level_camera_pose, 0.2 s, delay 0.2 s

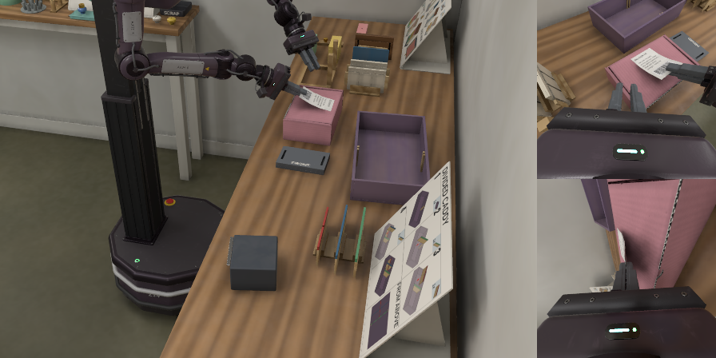R 113 1009 1829, 89 46 4, -46 88 11, 0. L 156 976 1952, 45 64 -61, -81 2 -58, 13. Base. Camera 1984, 0 60 80, 100 0 0
R528752707589546504454588511000 L539744738545564439419502442013 B500500500

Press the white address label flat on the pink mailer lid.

R528755707589546504454588511000 L547746717523570432405501468013
